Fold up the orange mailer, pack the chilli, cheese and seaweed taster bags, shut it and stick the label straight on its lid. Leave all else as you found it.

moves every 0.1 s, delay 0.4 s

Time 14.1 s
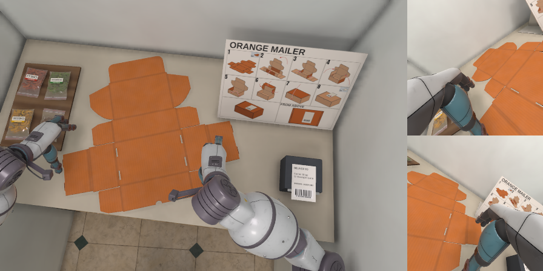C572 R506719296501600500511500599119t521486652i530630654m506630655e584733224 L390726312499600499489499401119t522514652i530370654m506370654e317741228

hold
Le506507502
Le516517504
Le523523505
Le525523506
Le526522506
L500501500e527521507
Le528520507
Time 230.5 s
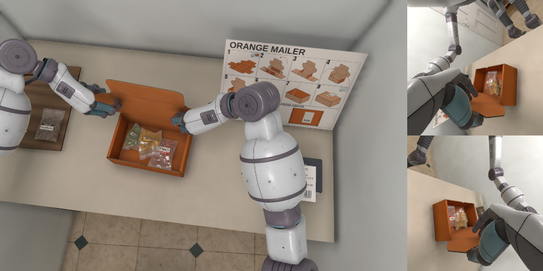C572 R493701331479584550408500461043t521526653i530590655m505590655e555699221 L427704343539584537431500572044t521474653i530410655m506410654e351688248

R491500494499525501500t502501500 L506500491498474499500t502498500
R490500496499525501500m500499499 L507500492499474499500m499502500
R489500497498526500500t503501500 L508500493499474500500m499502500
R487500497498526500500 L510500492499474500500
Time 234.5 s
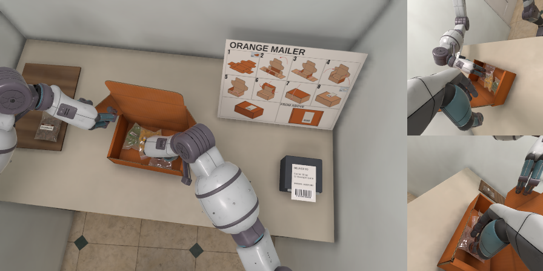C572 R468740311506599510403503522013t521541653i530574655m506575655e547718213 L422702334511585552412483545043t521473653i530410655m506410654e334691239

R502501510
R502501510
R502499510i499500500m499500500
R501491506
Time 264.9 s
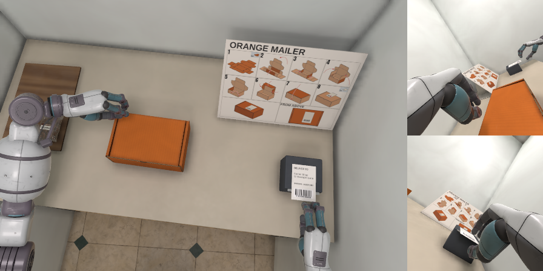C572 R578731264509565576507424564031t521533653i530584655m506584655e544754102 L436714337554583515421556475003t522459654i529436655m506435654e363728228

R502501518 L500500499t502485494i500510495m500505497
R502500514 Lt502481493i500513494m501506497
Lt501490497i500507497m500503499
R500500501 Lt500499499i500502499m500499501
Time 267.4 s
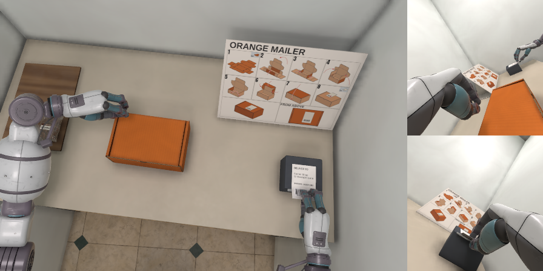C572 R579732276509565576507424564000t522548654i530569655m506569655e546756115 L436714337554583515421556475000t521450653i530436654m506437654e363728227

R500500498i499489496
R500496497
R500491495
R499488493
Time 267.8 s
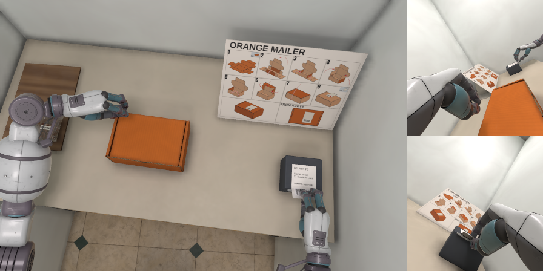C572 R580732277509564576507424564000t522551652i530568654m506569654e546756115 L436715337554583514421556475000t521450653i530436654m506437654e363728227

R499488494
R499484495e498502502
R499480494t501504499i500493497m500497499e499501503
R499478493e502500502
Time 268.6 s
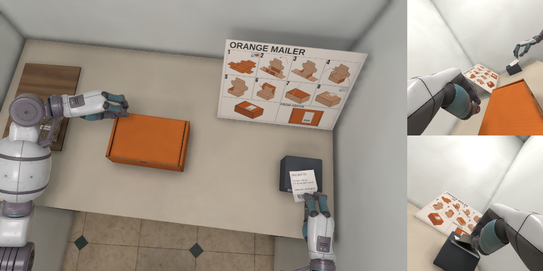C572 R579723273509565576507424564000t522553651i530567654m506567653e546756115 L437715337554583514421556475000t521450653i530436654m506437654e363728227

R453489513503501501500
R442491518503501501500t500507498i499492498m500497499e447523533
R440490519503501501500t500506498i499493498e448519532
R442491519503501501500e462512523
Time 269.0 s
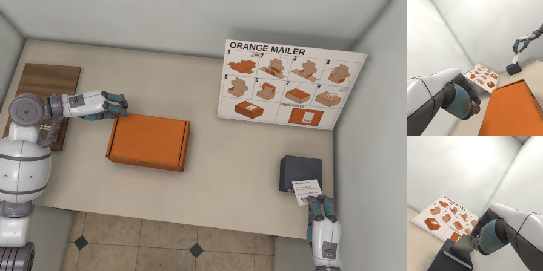C572 R578713270509565576507424564000t522552652i530567654m506566653e547755117 L436714337554583515421556475000t521450653i530436654m506437654e363728227

R443491518503501501500t501508497i500493497e479505514
R443493518503500501500t501510497i500492497e491502510
R443493519504500501500t502511496i500491496m500496498e496501511
R443495521504500502500t502512496i500490496e498500515
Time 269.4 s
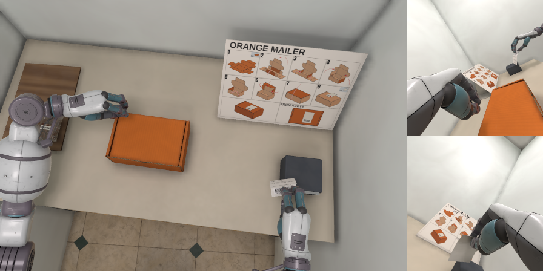C572 R555709277509561578509421561000t521552652i529566654m506566654e527764129 L436715337554583514421556475000t521450653i530436654m506437654e363728227

R443496522503500501500m500495498e498499518
R443498523503501501500e498498521
R444500524503501501500t501512496i499489496m501497499e499498524
R445501525503500501500e500497528
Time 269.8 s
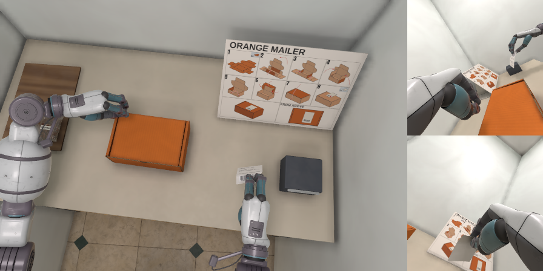C572 R530705285509558581512418557000t521552652i530566654m506566654e520766135 L437715337554583514421555475000t521450653i530436654m506437654e363728227

R445502525503500501500e503495531
R445503526503500502500e506492534
R446504527503500502500e508489539
R446505527503500501500e510486544
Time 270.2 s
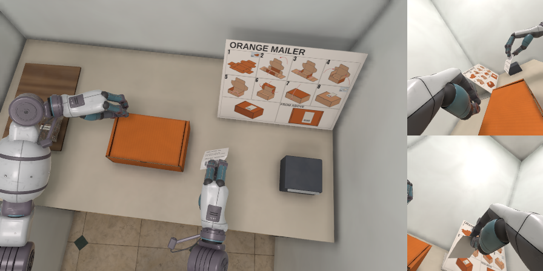C572 R505703295510554584514416552000t522553652i531566654m506564653e518765145 L436714337554583515421556475000t521450653i530436654m506437654e363728227

R446505527503500501500e507484547
R446504527503500501500e501482549
R449503525503500501500e501479549
R469502515e502484532
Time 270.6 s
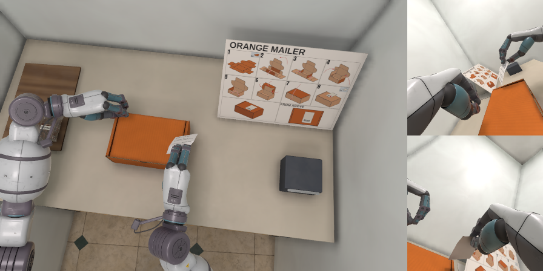C572 R481704306510550586517414548000t522553652i531566654m506565653e519762160 L436714337554583515421556475000t521450653i530436654m506437654e363728227

R491501505500500501500i499488495m500497499e503493512
Re502499501
Rt501507498i499491497m500499500
hold
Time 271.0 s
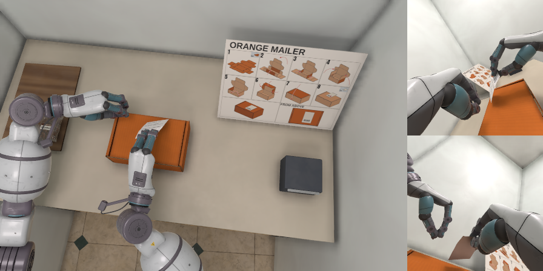C572 R457706317511546588518412543000t522553652i531566654m506565653e520755181 L436715337554583515421555475000t521450653i530436654m506437654e363728227

Rm500499499
R500501500500502503500e498500502
R500502500501506508500e493499505
R500504500502509512500e490498507
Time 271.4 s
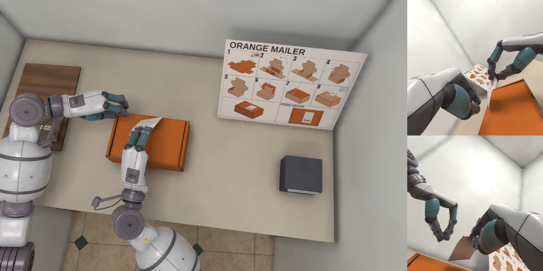C572 R455706318510545588519412543000t522553652i531566654m506565654e520753184 L437714337554583515421556475000t521450653i530436654m506437654e363728227

R500504499502509513500t501509497i499491496e489497509
R499507499501509511500t502511496i499490495m500498499e488500507
R500510500501508509500t502513495i499489495m500497499e484503501
R499514498501505506500i499488495e487505495 L505501499500501500500
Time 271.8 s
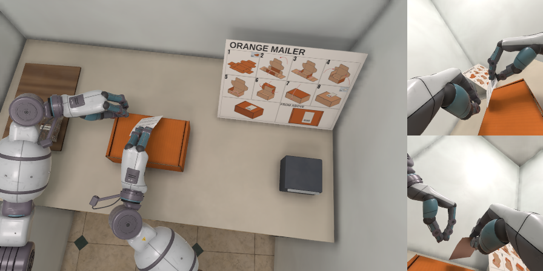C572 R455707318511546588526413542000t522552652i530565655m506565653e519753185 L436715337554583514421556475000t521450653i530436654m506437654e363728227

R499516495e495505491 L514503497
R499517492500501501500e500506489 L520505495500501500500
R500516491 L522505494
R499517490 L522506494500501500500
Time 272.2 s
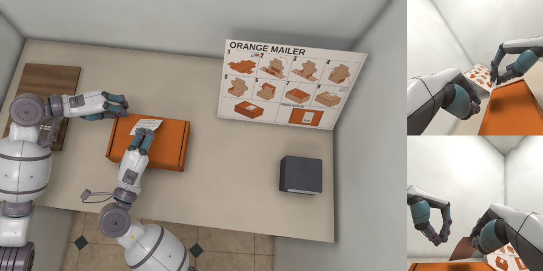C572 R455710318514546588546418535000t521553652i530566654m506565653e514753187 L436715337554583514421556475000t521450653i530436654m506437654e363728227

R498516490 L521506495500502500500
R498512493 L516504496
R500507497
hold
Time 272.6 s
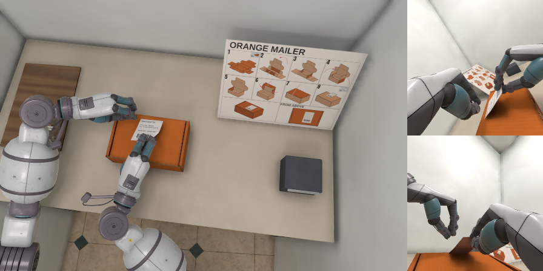C572 R455717315515545588549419534000t521553652i530566654m506565654e512755182 L444716335554583514420556476000t521450653i530436654m506437654e366730227

hold
L500500500
R499500500 L503502498
R499500500500501500500 L509504495
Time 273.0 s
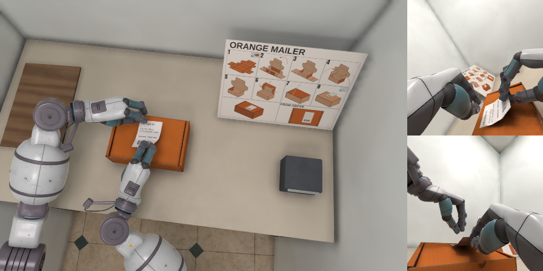C572 R454722312515545588549419534000t521553652i530566654m506565654e513757178 L451718334554583513420555477000t521450653i530436654m506437654e369731227

R499500500500502500500 L512507492
R498499500500503500500 L512507491
L510509492
L506512494
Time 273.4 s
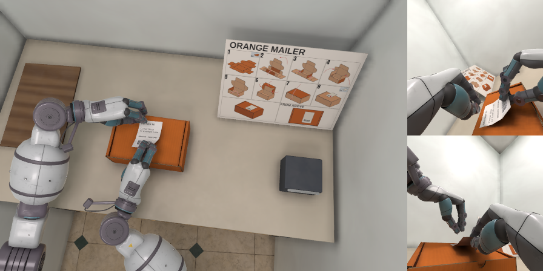C572 R454722312515546588549419534000t521553652i530566654m506565654e513757178 L451718333554583513420556477000t521450653i530436654m506437654e369731227

L503514497
L502512499
L501511500
L499511500
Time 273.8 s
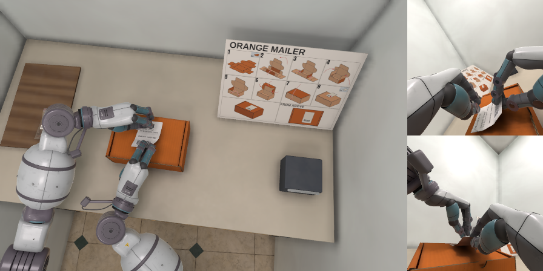C572 R453722312518546587550419532000t521553652i530566654m506565654e510757179 L456722330554583513420556477000t521450653i530436654m506437654e371734224

L499510500
L500513500t502489496i499511496m500504498
Rt503512496i499487494 L501514500t503480491i498519492m500508496
Lt504476488i498523490m501510495
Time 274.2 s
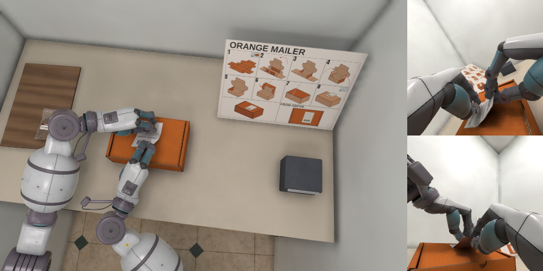C572 R454722312518546587550419532000t521553652i530566654m506565654e510757179 L457727329554583513420556477000t521450653i530435654m506437654e372736222

R500500501 Lt504478489i500523490m501509495
Lt504480489
Lt503484492i501523491m500508496
L503510503t505484493i505522492m500507497
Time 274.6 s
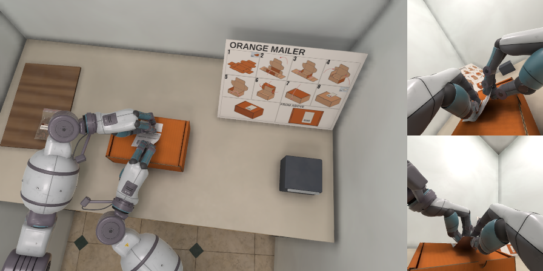C572 R453722312518546587550419532000t521553652i530566654m506564653e510757179 L456729329555583513420556478000t521444650i529433655m506437654e371737221

L503511503t504488496i505520493m500506498
R500500501 L502512502t503492498i503517495m501504499
L502512502t502497500i495509497m501502500
Lt501502501i496507497m501501500
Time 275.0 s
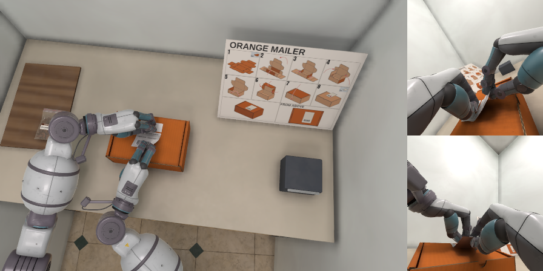C572 R454722312518545587550419532000t521553652i530566654m506564653e510757179 L456729328555583513420556478000t519443649i524432655m506438653e371737221

Lt501504502i498508497m500500501
Lm500501500
Rt499500500i499504500m500505500
Rt499500500m501505500
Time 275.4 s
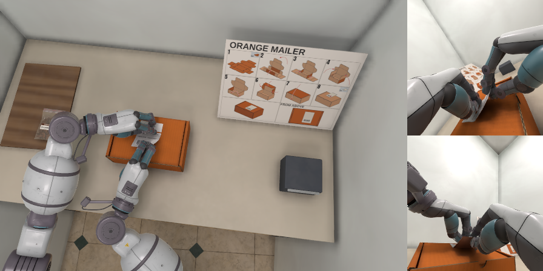C572 R454722312518545587550419532000t521553652i530566654m506564653e510757179 L456729329555583514420556478000t521442650i532435656m506438653e372737221

Rt500499500i498504500m501505500
Rt500501500i499504500m501505500
Rt500501500i500504500m500505500
Ri501504501m500505500
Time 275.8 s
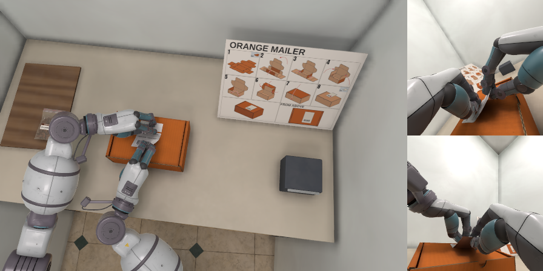C572 R454722312518545587550419532000t521553652i529566654m506565653e510757179 L456729328555583513420556478000t520443650i531435656m506436654e372737221

Ri501504500m499505499
Ri501504500m499506500
Ri501504500m499505501
Ri501505500
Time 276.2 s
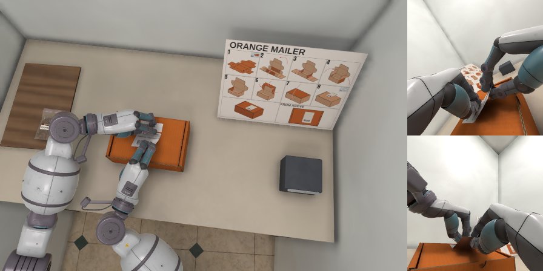C572 R454721312518545587550419532000t521552653i528572654m507572653e510757179 L456729328555583513420556478000t520443650i531435656m506436654e372737221

Ri500504501
Ri500503500
hold
hold
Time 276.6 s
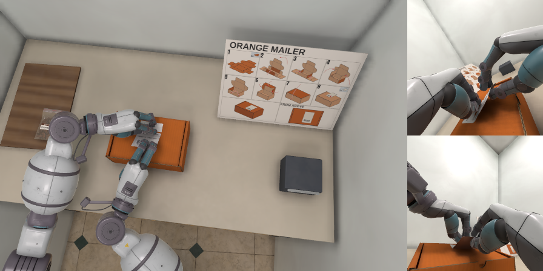C572 R453721312518545587550419532005t521552653i529577654m506579653e510757179 L456729328555583513420556478000t520443650i531435656m506436654e372737221

hold
R501502504
hold
hold
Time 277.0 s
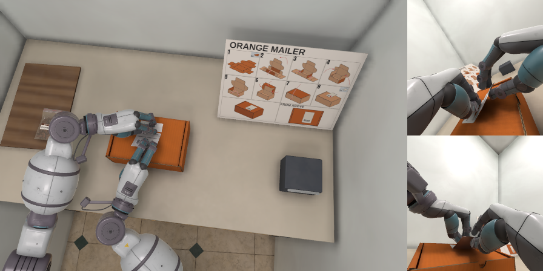C572 R453721312518545587550419532008t521552653i530581654m506580654e510757179 L456729328555583513420556478000t520443650i531435656m506436654e372737221

hold
R500502500
R500502498
R500502498
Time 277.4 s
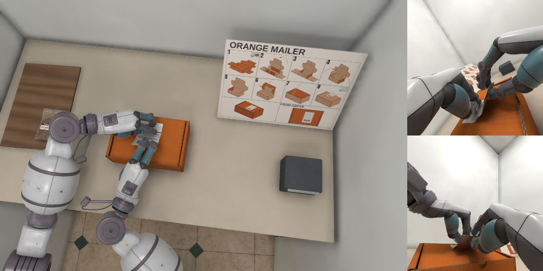C572 R454721312518545587550419532007t521553653i530581654m506580654e510757179 L456729328555583513420556478000t520443650i531435656m506436654e372737221

R500501498e503500500
R500500496
R499500496
R499500497
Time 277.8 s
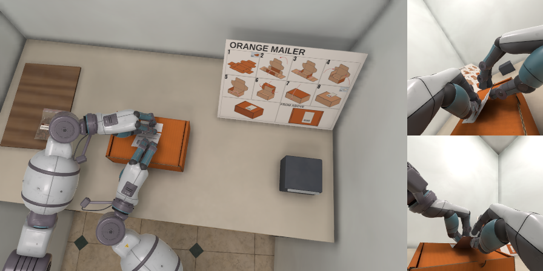C572 R453722311518545587550419532008t521552653i530581654m506580654e510757178 L456729328555583513420556478000t520443650i531435656m506436654e372737221

hold
hold
hold
R499500496
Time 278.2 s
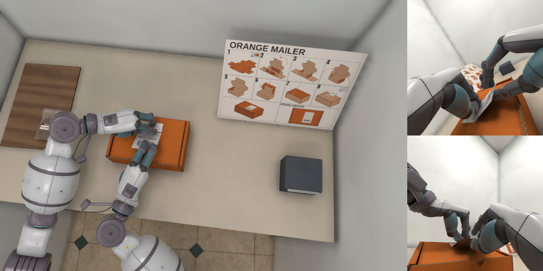C572 R454722310518546587550419532011t521549654i530581654m506580654e511757178 L456729328555583513420556478000t520443650i531435656m506437654e372737221

R498500494
R498499492
R497499490
R497499489t500505498
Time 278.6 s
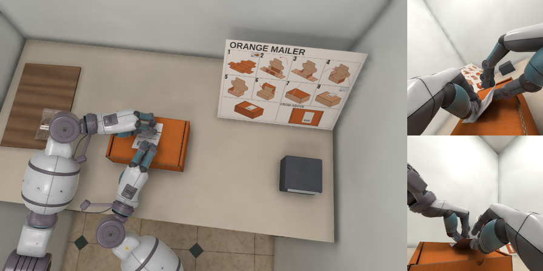C572 R454722310518545587550419532010t521549654i530581654m506580654e511757178 L456729328555583513420556478000t520443650i531435656m506436654e372737221

R497498488
R498500491i500501500m500502500
R499502496i500502500m500503500
hold
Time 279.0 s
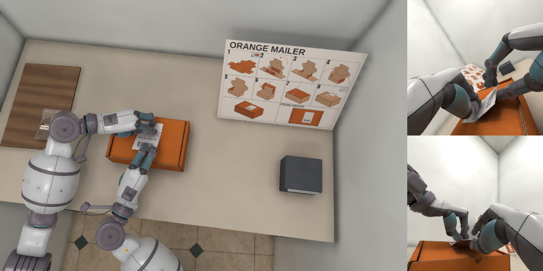C572 R453722308518546587550419532013t521547654i530581654m505580654e511758176 L456729329555583513420556478000t520443650i531435656m506436654e372737221

Rm500502500
Ri500501500
hold
R503500502t500486501i500494500m500495500
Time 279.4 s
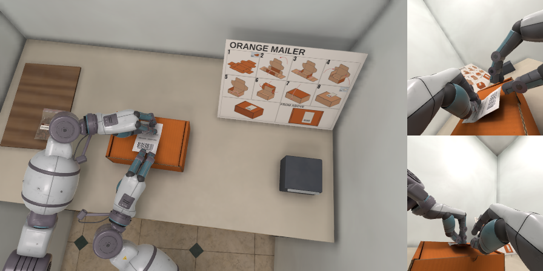C572 R452721303518545587550419532008t521553652i530582654m505581654e511759173 L456729328555583513420556478000t520443650i531435655m506436654e372737221

R517494501499499499500t500483501i500497500m500498500e516497500
R531489502497498498500t500485501e530494499
R532490508491493494500e538490503
R525495513485488491500e542485510 L502510502
R519498516483486489500e543480516 L501497502500499501500
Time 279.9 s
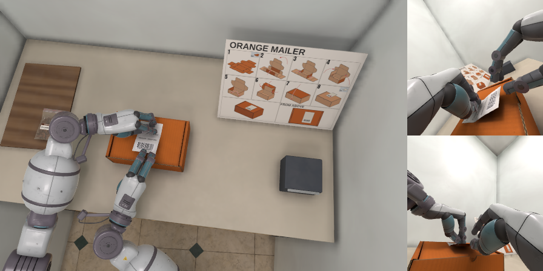C572 R453721303518545587549419532014t521547653i530581654m505581654e511759173 L456729328555583513420556478000t520443650i531435656m506436654e372737221

R515499517482486488500e541476520 L501484500i498505498
R513499516482486488500e539471524 L498484489t503500500i499504498
R511499513483486490500 L496493478t503498500i499504498
R507505506489491494500 L497508482t503497500i499505498m500501499
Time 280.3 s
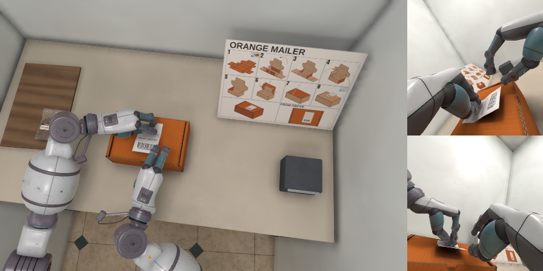C572 R465718306513557581536421550024t521536653i530580654m505581654e527755175 L457729328555583513420556478000t519443650i531436655m506436654e372737221

R502511502 L499513494t503496499i499506497m500502499
R500516501 L500518500i499505497m500501499
R500515501 L500517501i499505497
R500509500 L500511500t502502501i500501499m500499500
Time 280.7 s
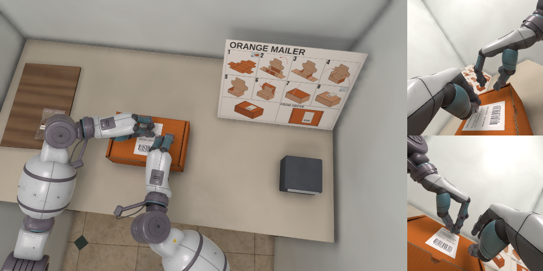C572 R471718312509573567511432573025t521536653i530580654m505581654e543744185 L456725323554583514420556477000t519446651i530437655m506437654e369738219

Lt502505501i501500499
Lt502506501
Rt500498500 L501507501t503496497i500507496m500503498
L501495500t502494497i500509496m500504498
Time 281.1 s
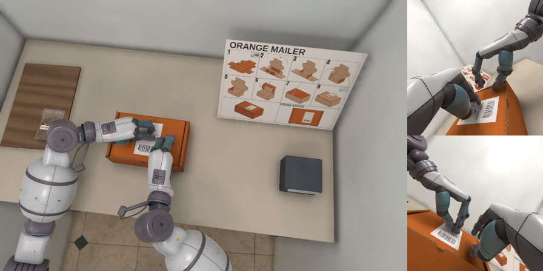C572 R471723312509574566510433574024t521536653i530580654m505581654e545743184 L456729322555583514421556477000t519444650i530436655m505437654e369740216

L501483499
L499482490t502493498
Rt500496500 L497493480t503492497i498508496m501503498
L496500476t503490497i497509496m501504498
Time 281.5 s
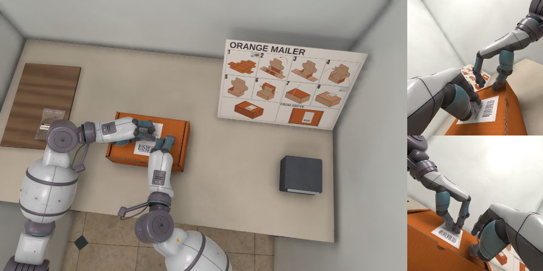C572 R471724311509574566510433574023t521537653i530580654m505581654e545744183 L456729322554583514420556477000t519444649i531436655m505436654e369740216

Rt500496501 L496502478t503489497i497510496
Rt500495501 L498509487t503489496i497511495m501505498
L500516496t504488495i498513494
Rt500496501 L500518500499500500500t503491496i498512495m501505498
